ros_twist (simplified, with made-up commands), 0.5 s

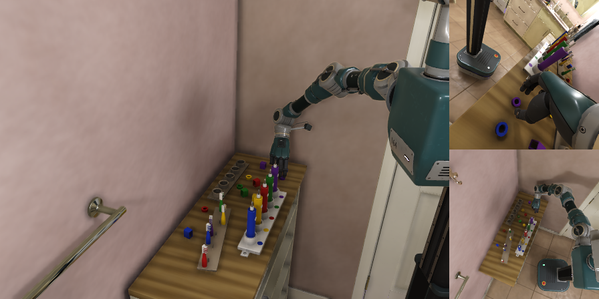R 281 -571 898, -1 0 -100, 16 99 0, 41, tips 15 19 124, 24 74 125, 6 75 125, -10 40 66, -21 39 60. Base. Camera 489 792 1703, 2 -89 -46, -100 -3 1

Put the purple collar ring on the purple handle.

twist: {linear: {x: -0.001, y: -0.001, z: -0.007}, angular: {x: 0.01, y: 0.00, z: -0.02}}
gripper: {position: 0.041}
thumb: {thumb_x: 0.000, thumb_y: 0.000, thumb_z: 0.000}
index: {index_x: 0.000, index_y: 0.000, index_z: 0.000}
middle: {middle_x: 0.000, middle_y: 0.000, middle_z: 0.000}
ring: {ring_x: 0.000, ring_y: 0.000, ring_z: 0.000}
little: {little_x: 0.000, little_y: 0.000, little_z: 0.000}
cmd_vel: {linear: {x: 0.000, y: 0.000}, angular: {z: 0.000}}
